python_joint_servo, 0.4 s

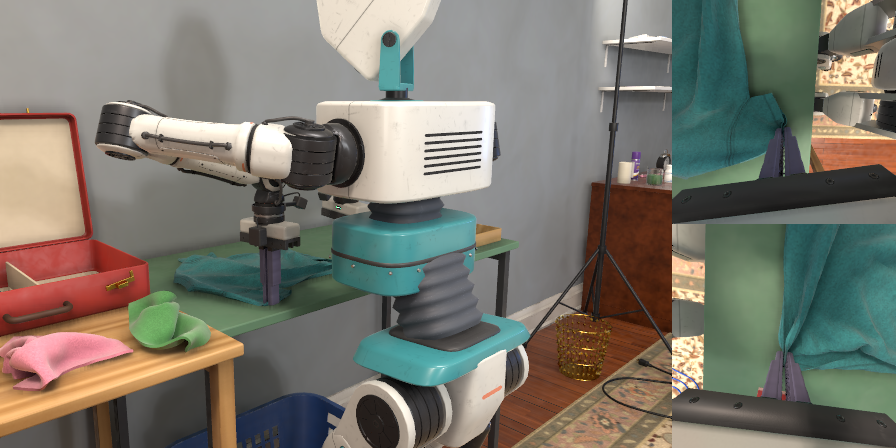R joints 77 42 -89 124 -106 89 -8, 366 -143 15, 7 -1 -100, 100 0 7, 6. L joints 101 42 -116 139 -99 71 16, 278 149 14, 0 0 -100, -99 -17 0, 4. Torso joints 310. Base. Camera -683 855 421, 72 -67 -20, -68 -73 0
right.servo_j([1.349, 0.741, -1.555, 2.171, -1.854, 1.548, -0.138])
right.gripper.move(0.006)
left.servo_j([1.759, 0.725, -2.031, 2.418, -1.733, 1.242, 0.287])
left.gripper.move(0.004)
torso.move(0.310)
base.move(0.000, 0.000, 0.000)

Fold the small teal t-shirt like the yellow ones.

right.servo_j([1.345, 0.742, -1.558, 2.165, -1.860, 1.543, -0.144])
right.gripper.move(0.000)
left.servo_j([1.756, 0.724, -2.033, 2.412, -1.736, 1.240, 0.283])
left.gripper.move(0.006)
